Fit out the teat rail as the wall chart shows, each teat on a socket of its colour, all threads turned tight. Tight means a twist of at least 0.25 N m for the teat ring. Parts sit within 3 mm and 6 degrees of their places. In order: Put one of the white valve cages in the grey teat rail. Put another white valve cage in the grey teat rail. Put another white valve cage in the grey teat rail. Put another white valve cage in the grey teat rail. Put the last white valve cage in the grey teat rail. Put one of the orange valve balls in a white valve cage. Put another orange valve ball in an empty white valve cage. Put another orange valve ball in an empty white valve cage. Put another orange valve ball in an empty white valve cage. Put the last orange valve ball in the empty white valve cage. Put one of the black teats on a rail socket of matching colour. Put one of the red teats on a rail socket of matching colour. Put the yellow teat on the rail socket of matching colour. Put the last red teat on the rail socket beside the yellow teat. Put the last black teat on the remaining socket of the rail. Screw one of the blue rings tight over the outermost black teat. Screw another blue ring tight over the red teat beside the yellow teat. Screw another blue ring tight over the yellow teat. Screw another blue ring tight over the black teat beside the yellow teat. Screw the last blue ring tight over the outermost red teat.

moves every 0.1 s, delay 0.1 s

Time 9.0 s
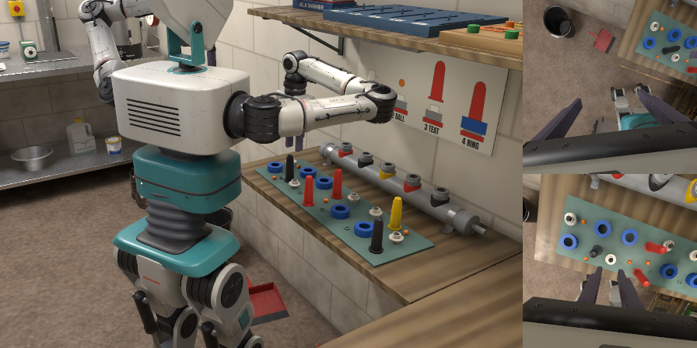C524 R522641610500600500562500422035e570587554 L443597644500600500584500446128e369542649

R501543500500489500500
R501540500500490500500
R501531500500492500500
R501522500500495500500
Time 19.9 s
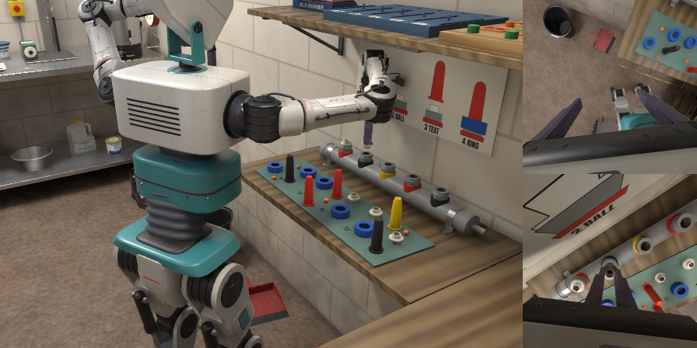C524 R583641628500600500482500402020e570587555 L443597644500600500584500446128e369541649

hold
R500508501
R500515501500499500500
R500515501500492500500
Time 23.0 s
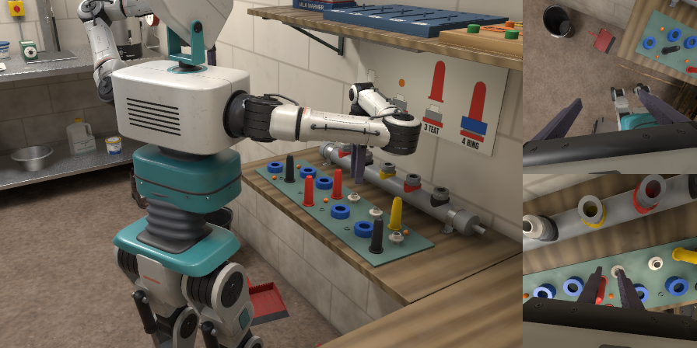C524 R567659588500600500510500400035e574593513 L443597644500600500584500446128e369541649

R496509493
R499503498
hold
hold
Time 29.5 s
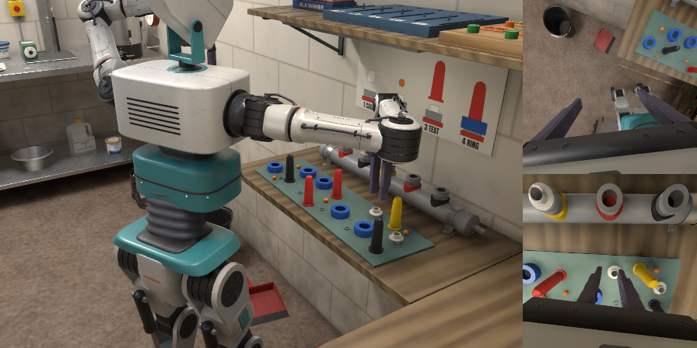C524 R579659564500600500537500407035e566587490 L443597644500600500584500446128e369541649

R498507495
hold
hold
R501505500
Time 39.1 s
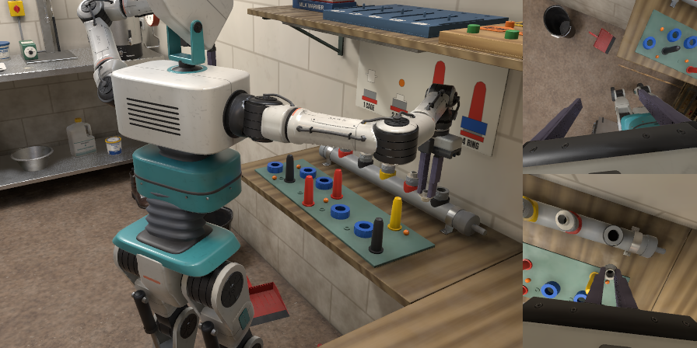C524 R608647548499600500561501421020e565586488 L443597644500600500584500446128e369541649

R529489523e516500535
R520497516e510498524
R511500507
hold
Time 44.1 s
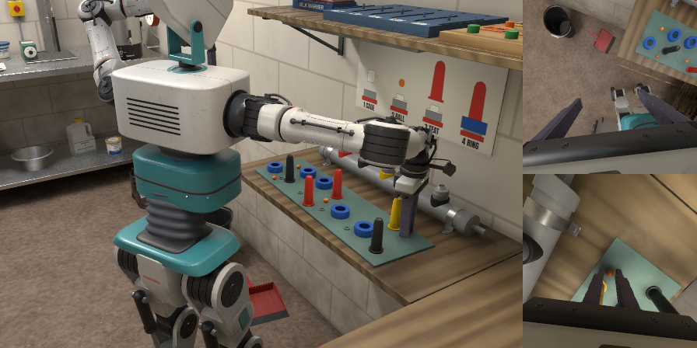C524 R592672536500600500442500418015e555582474 L443597644500600500584500446128e369541649

hold
R501495501500498500497
R503485502500495500500
R508475506500493500500
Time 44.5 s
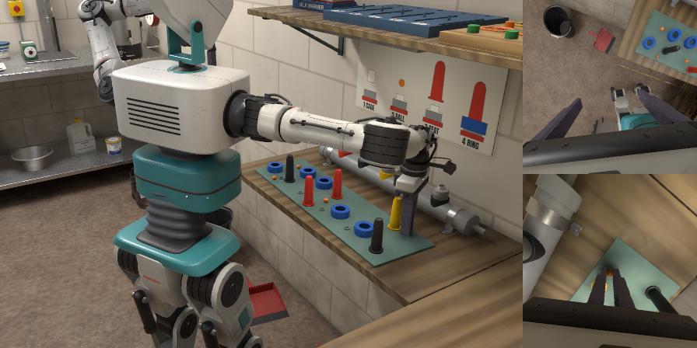C524 R593670536500600500444500417015e555582474 L443597644500600500584500446128e369541649

R516469512500491500500
R523467519500489500500
R528469523500489500500
R531472524500489500500
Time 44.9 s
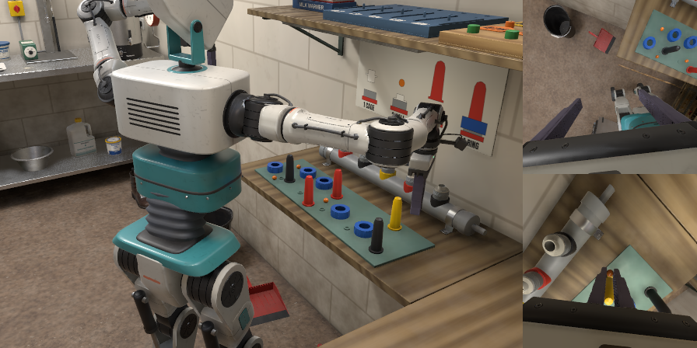C524 R600656542500600500457500410015e558584478 L443597644500600500584500446128e369541649

R532475525500488500500
R532478525500489500500
R532480525500490499500
R527485521500491499500
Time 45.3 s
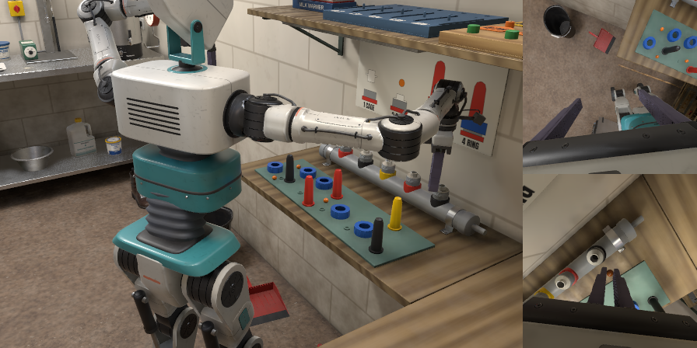C524 R614646554499600500473500404015e568587493 L443597644500600500584500446128e369541649

R519493515500493499500
R511499509499495499500
R505500504
hold
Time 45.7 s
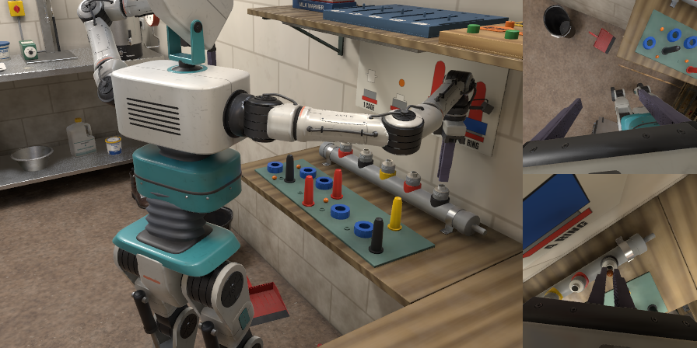C524 R621643560499600499482499402015e572588504 L443597644500600500584500446128e369541649

hold
hold
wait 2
R500500499
hold
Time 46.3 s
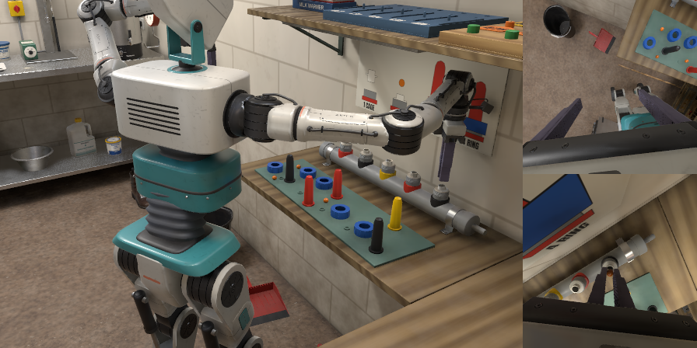C524 R621643560500600499482499402015e572588505 L443597644500600500584500446128e369541649

hold
hold
R500506500
R500511501
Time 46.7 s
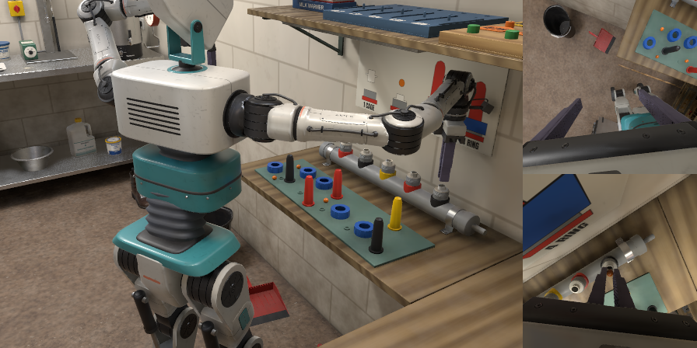C524 R621643560500600500482500402015e572588505 L443597644500600500584500446128e369541649

R500512501
R500510500501500500515
R500505500
R500502500500500500500
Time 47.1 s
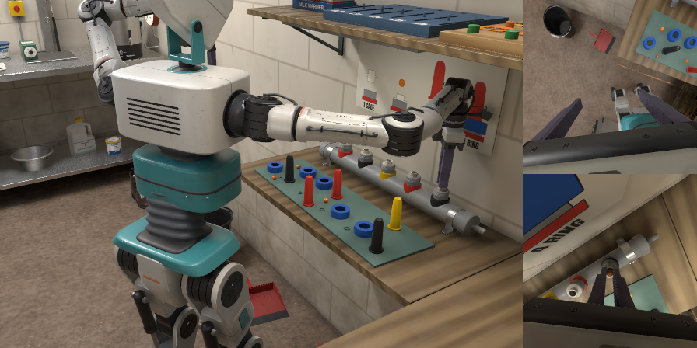C524 R621648560500600500482500402015e572588504 L443597644500600500584500446128e369541649

hold
R498499500
R492494502500498500500
R484489505500496500500
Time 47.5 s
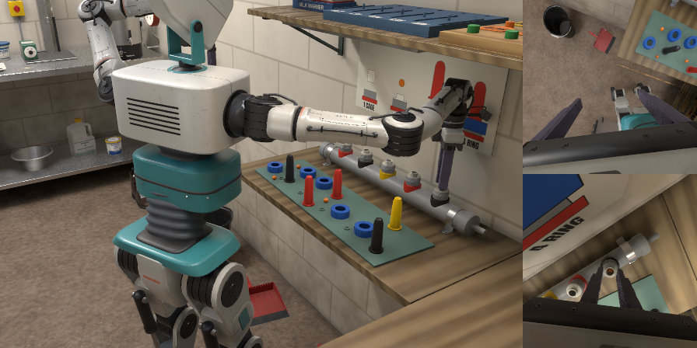C524 R621647560500600500482500402030e572589504 L443597644500600500584500446128e369541649

R471489510500495500500
R459492514500495500500
R453496515500495500500
R452498515500494501500e497495492 Le501500500
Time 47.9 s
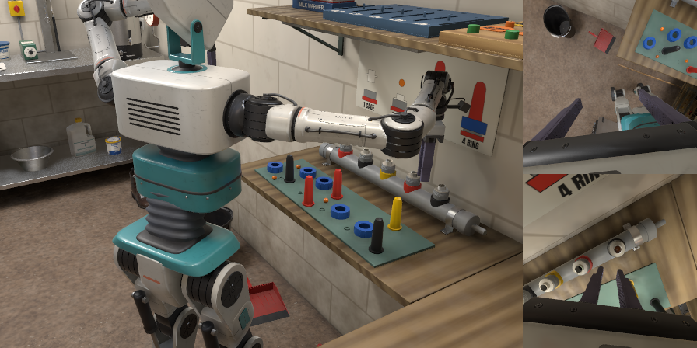C524 R606643564501600500490500401030e571588500 L443597644500600500584500446128e369541649

R451498516500493501500
R451498516500494501500
R451499516500494501500
R451498516500493501500
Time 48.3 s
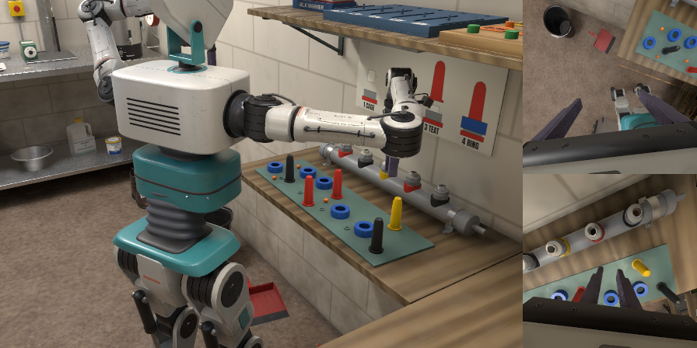C524 R585643571501600500499500400030e570586498 L443597644500600500584500446128e369541649

R451498516500493501500
R452499516500493501500
R453501516500493501500
R454506516500494501500
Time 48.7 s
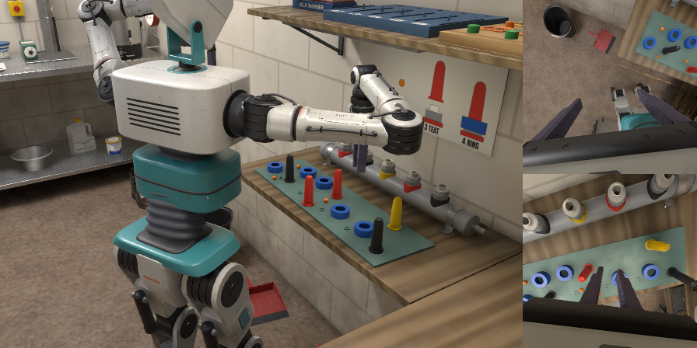C524 R564642577501600500510500400030e572587503 L443597644500600500584500446128e369541649

R459518513500494501500
R467530511501494501500
R478539507501495501500e501509511
R486542504500496501500e501509506
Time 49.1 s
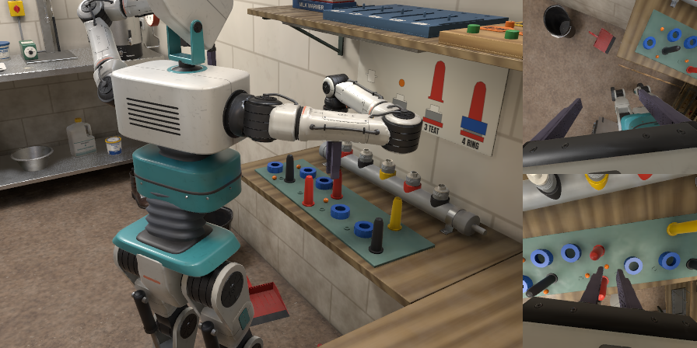C524 R548649582501600500518500402030e574590512 L443597644500600500584500446128e369541649

R493536502
R498526501
R500513500
R500504500
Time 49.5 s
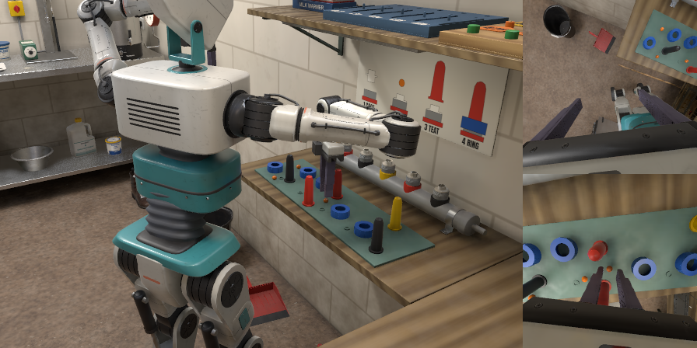C524 R544666583500600499521500402030e574594514 L443597644500600500584500446128e369541649

hold
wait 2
R500506500
R500512500
R500514500
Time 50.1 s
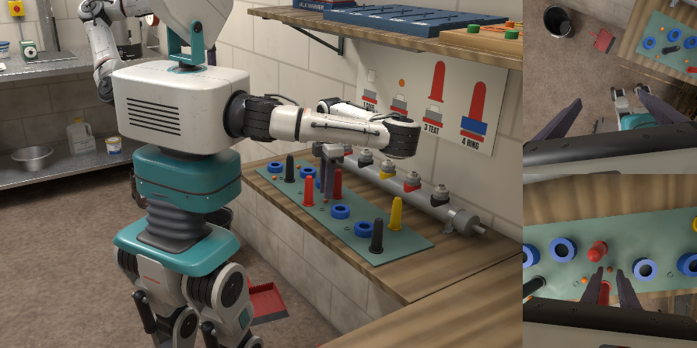C524 R544667583500600500521500402030e574595514 L443597644500600500584500446128e369541649

R500511501
R500506500
R500502500
hold
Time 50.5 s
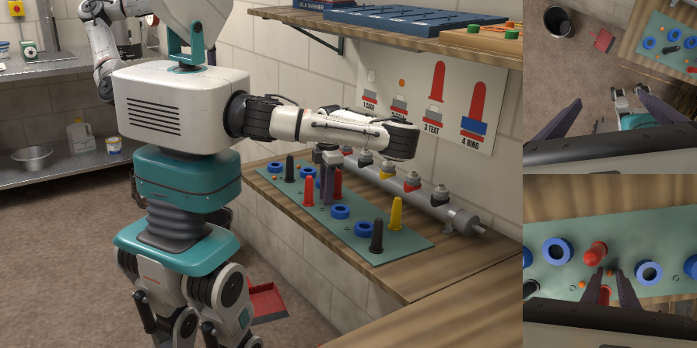C524 R544672583500600500521500402030e574596515 L443597644500600500584500446128e369541649

R500500500500500500482
hold
hold
hold
hold
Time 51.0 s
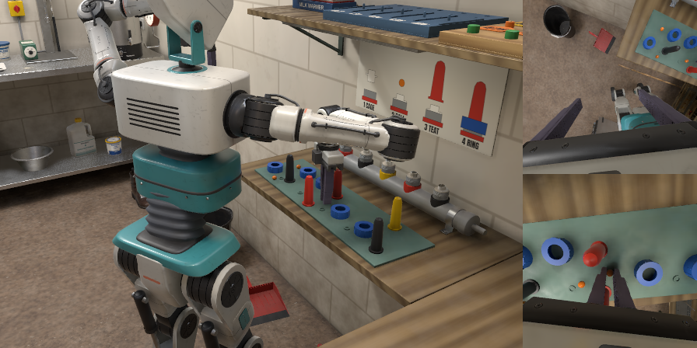C524 R544672583500600500521500402015e574596514 L443597644500600500584500446128e369541649

hold
R500498500
R501489500
R505477499
R514467495
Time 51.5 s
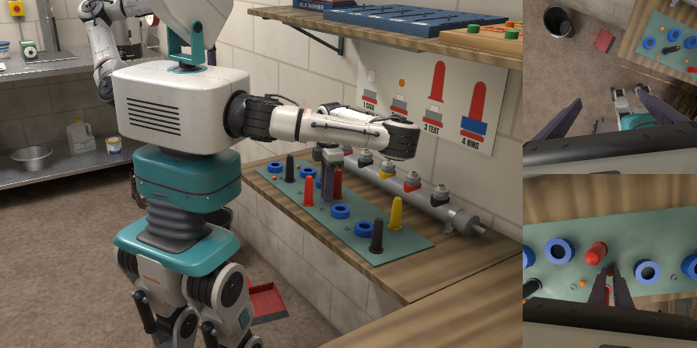C524 R545668583500600500521500402015e574596514 L443597644500600500584500446128e369541649

R524462492
R533464489
R539470487
R543476486
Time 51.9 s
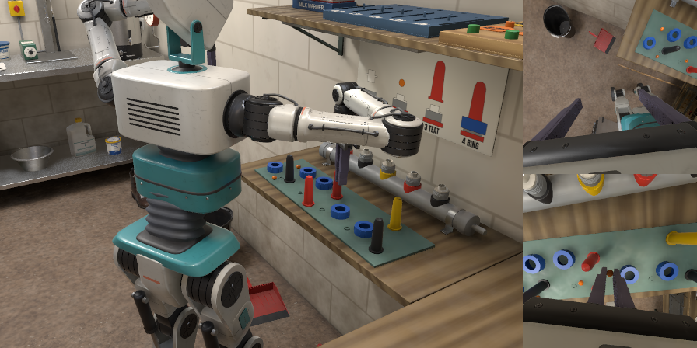C524 R556653579500600500521500402015e573590507 L443597644500600500584500446128e369541649

R546479486
R549483490
R550487494
R551491500
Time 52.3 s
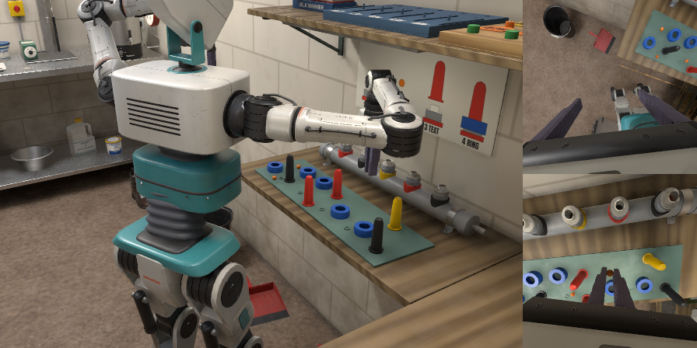C524 R577644575499600500521500402015e571588501 L443597644500600500584500446128e369541649

R551494505e506498516
R550498511e507499522
R547501515e508499528
R537503515
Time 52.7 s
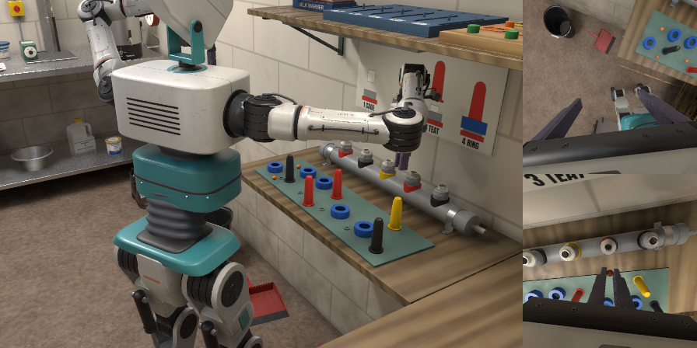C524 R599642578498600500521500402015e573587507 L443597644500600500584500446128e369541649

R526503513
R513503508
hold
hold
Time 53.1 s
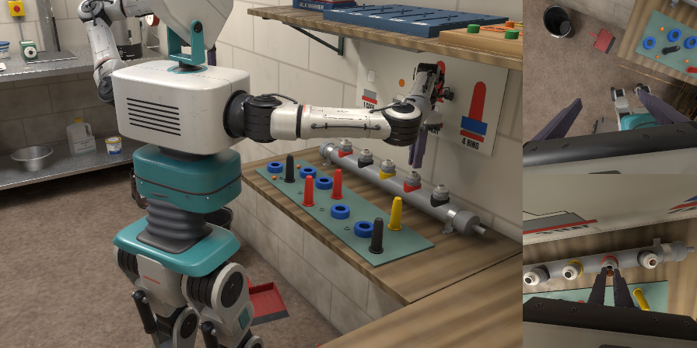C524 R608643582499600500521500402015e575587517 L443597644500600500584500446128e369541649

R500500500
R501501500
R501506501
R501511501
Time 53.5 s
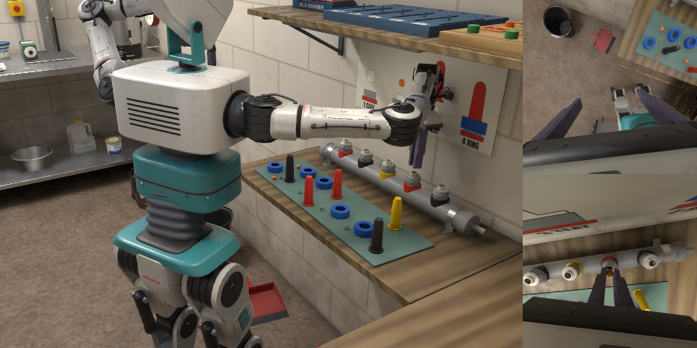C524 R609643582500600500521500402015e575587517 L443597644500600500584500446128e369541649

R500511501
R500509500500500500515
R500505500
hold
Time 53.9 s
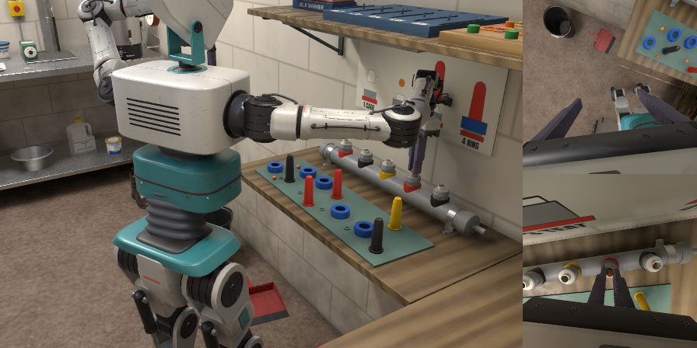C524 R609648583500600500521500402015e575589517 L443597644500600500584500446128e369541649

hold
R498499501500499500500
R491496502500498500500
R481491504501496500500
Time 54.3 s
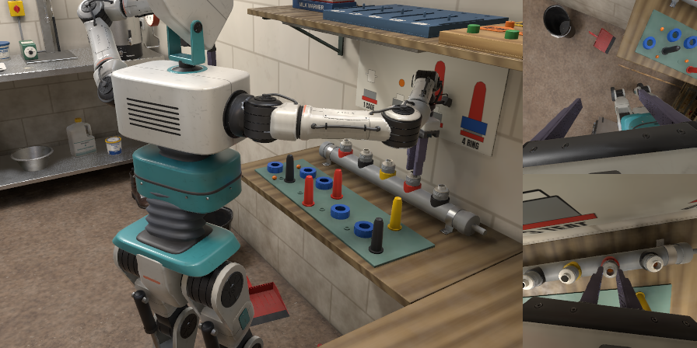C524 R608647583500600500522500403030e575589517 L443597644500600500584500446128e369541649

R467490506501495500500
R455492508500494500500
R450495509499494500500
R449496510500493501500
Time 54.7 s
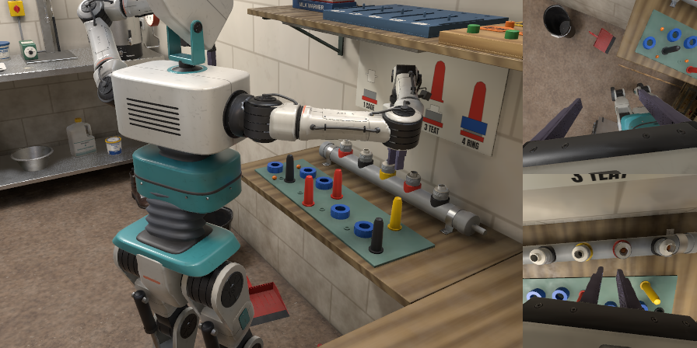C524 R592644585501600500530500405030e574588513 L443597644500600500584500446128e369541649

R448497510500493501500
R448498509500493501500e501499506
R447500510500492501500e502498511
R448502510500492501500e502500517
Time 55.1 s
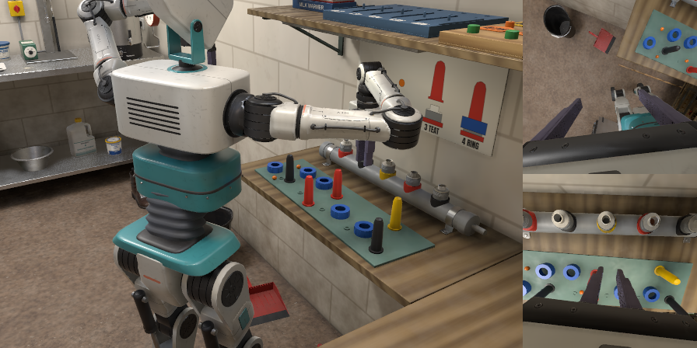C524 R569642589501600501540500408030e574588515 L443596644500600500584500446128e369541649

R449506510499493501500e503502519
R450509510500493501500
R452517509500493501500
R456525508500494501500
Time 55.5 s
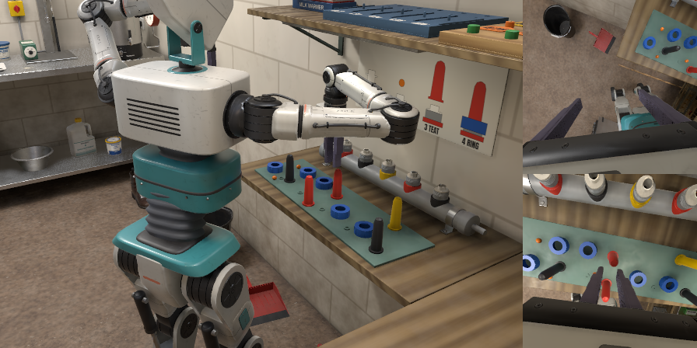C524 R547646593501600500550500414030e575589523 L443597644500600500584500446128e369542649

R465534507500495501500
R475539505500495501500
R486535503
R494526501
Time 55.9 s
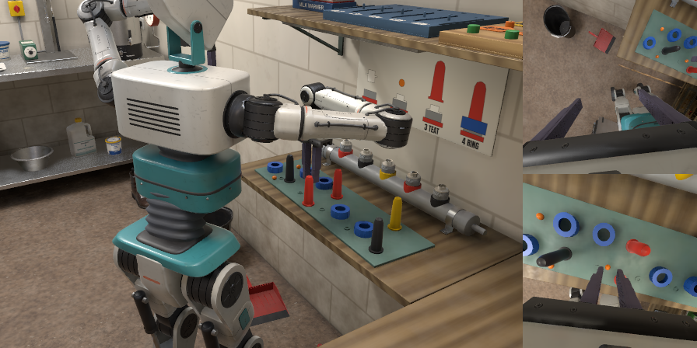C524 R533661595500600500557500418030e574595533 L443597644500600500584500446128e369541649

R499514500
R500505500
hold
hold
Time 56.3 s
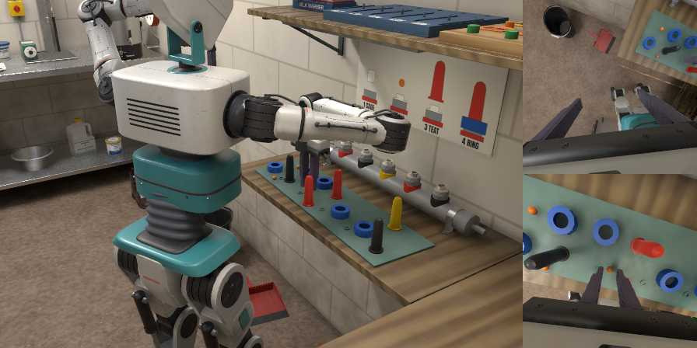C524 R532666596500600500557500418030e574599533 L443597644500600500584500446128e369541649

hold
hold
hold
R501499501
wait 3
R499506500
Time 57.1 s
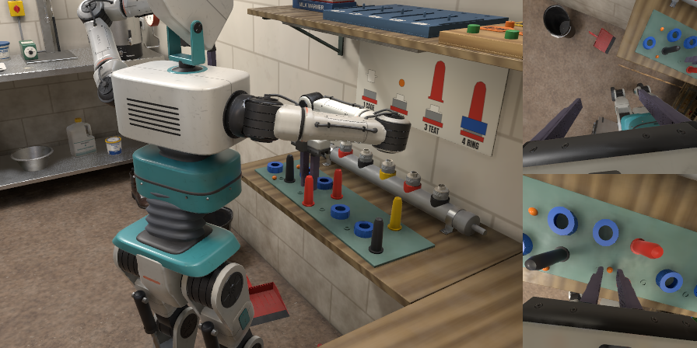C524 R532666596500600500557500418030e574598533 L443597644500600500584500446128e369541649

R499512499
R499514499
R500512499
R500507500
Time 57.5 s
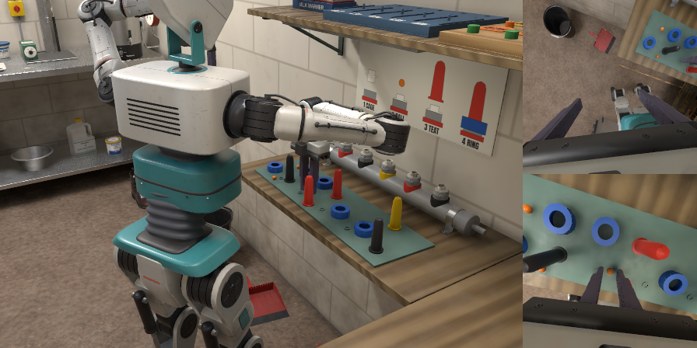C524 R532670596500600500557500418030e574600533 L443597644500600500584500446128e369541649

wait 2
R499500500500500500482
hold
R500500500
hold
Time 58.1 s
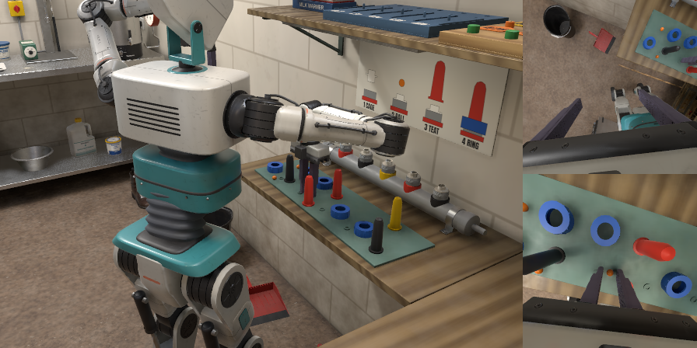C524 R532672596500600500557500418030e573601533 L443597644500600500584500446128e369541649

hold
hold
R500498500
R501487500
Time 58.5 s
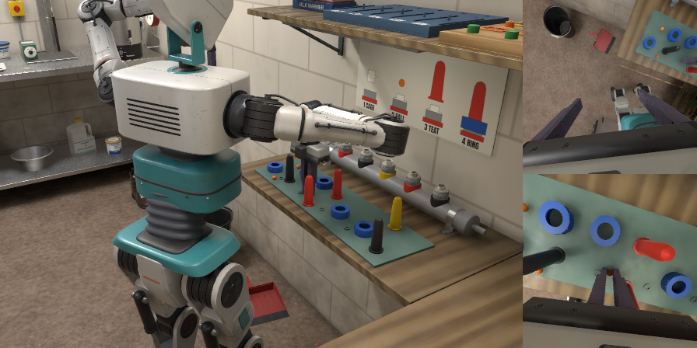C524 R532672596500600500557500418015e573601533 L443597644500600500584500446128e369541649

R503475501
R508463501e503481498
R515455502
R526456503
